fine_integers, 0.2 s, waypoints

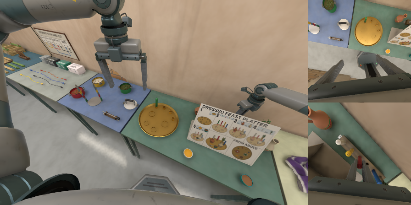R 610 -547 113, 0 0 -100, 30 -95 0, 18. L 455 146 471, 0 0 -100, 0 -100 0, 128. Base. Camera 135 6 740, 66 7 -75, 10 -99 0
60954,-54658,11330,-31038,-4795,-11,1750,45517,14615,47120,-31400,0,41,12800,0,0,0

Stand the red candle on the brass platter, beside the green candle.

60816,-54128,14718,-31064,-4794,210,0,45486,14652,47128,-31413,-4,18,12800,-18,0,2
